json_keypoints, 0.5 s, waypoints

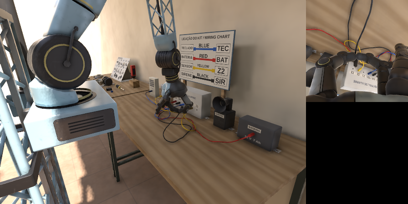R 531 115 110, 25 8 -96, -49 87 -6, 0, tips 0 -14 158, 30 111 168, 0 7 161, -30 110 167. Camera 78 -540 451, 41 85 -34, 89 -45 -5
{"arm": {"points": [500.4, 105.5, 226.0, 535.6, 105.9, 110.8, 525.7, 123.3, 109.6], "thumb": [0.0, -13.7, 158.0], "index": [30.3, 110.8, 167.6], "middle": [0.0, 6.9, 160.5], "ring": [-30.3, 110.3, 167.4]}}

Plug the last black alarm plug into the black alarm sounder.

{"arm": {"points": [590.0, 37.3, 186.8, 612.7, 34.7, 68.5, 609.0, 55.0, 69.2], "thumb": [0.0, -3.4, 152.1], "index": [30.3, 106.6, 170.2], "middle": [0.0, -9.1, 149.7], "ring": [-30.3, 106.2, 170.6]}}
